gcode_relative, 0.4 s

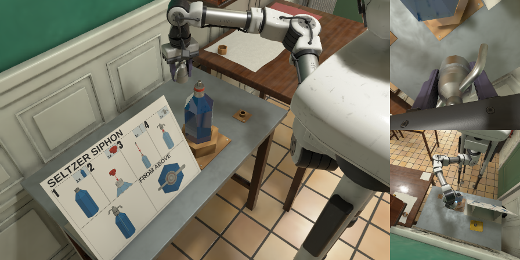R 758 -20 1000, 1 0 -100, 28 96 0, 45. Base. Camera 72 531 1632, 52 -46 -72, -67 -74 -1

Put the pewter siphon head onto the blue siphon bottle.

G91 G1 X-71.2 Y16.5 Z75.2 A0.0 B0.2 C-2.0 S35.2
